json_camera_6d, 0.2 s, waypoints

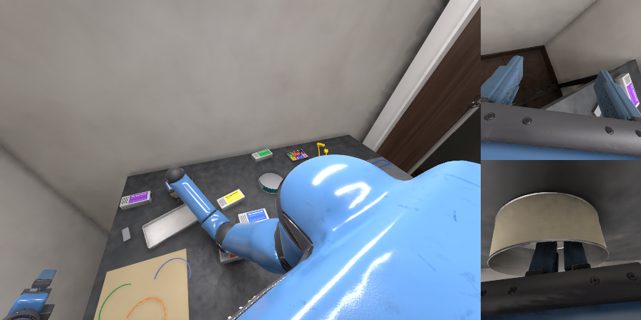R -327 150 850, -28 38 88, -83 37 -42, 14. L -557 368 435, -64 10 76, 26 -90 34, 94. Base. Head -46 41. Camera 694, 0 -75 -66
{"right": {"position": [-0.327, 0.150, 0.850], "rotation": [0.481, 0.851, -0.208, -0.830, 0.366, -0.421], "gripper": 0.014}, "left": {"position": [-0.557, 0.368, 0.435], "rotation": [-0.720, -0.415, -0.556, 0.258, -0.904, 0.340], "gripper": 0.094}, "base": [0.000, 0.000, 0.000], "head": [-0.808, 0.722]}

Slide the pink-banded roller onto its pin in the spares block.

{"right": {"position": [-0.328, 0.151, 0.851], "rotation": [0.482, 0.851, -0.208, -0.830, 0.366, -0.421], "gripper": 0.000}, "left": {"position": [-0.557, 0.369, 0.437], "rotation": [-0.721, -0.415, -0.556, 0.258, -0.904, 0.341], "gripper": 0.094}, "base": [0.000, 0.000, 0.000], "head": [-0.791, 0.727]}
